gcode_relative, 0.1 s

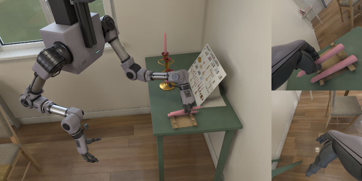R 242 -297 70, 36 55 -75, 26 -84 -48, 96, tips 15 -12 123, 26 105 124, 5 106 125, -16 106 122, -40 102 103. L 589 184 79, 6 4 -100, -60 80 0, 13, tips 15 -32 124, 22 -60 125, 5 -60 125, -11 -40 59, -27 -38 54. Base. Camera 861 -766 1033, -43 65 -62, 87 48 -10

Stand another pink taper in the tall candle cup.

T2 G91 G1 X-1.9 Y15.0 Z14.7 A2.0 B-2.6 C2.0 S0.0
